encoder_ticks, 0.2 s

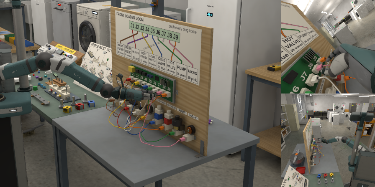R joints -66 63 58 -23 88, 389 815 260, -22 97 -13, 97 22 -4, 17, tips 15 24 124, 15 68 125, 6 43 75. Torso joints 668. Base. Camera 2396 201 995, -91 25 -33, 27 96 -1
1300,2762,2703,1785,3045,17,15,24,124,15,68,125,6,43,75,668,0,0,2048

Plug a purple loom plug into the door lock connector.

1325,2679,2847,1734,3034,18,15,23,124,15,69,125,6,43,74,668,0,0,2048
